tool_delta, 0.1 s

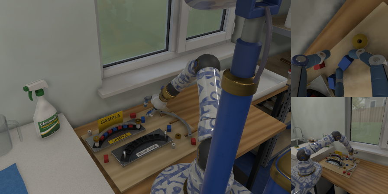R 32 862 1175, -47 80 37, 63 60 -50, 45, tips 0 -31 147, 27 15 146, -26 15 146. Base. Camera 905, 1 55 83, 100 -1 0

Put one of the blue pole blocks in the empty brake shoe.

R500500500500500500492t500505500i496498500m504498500 B500500500
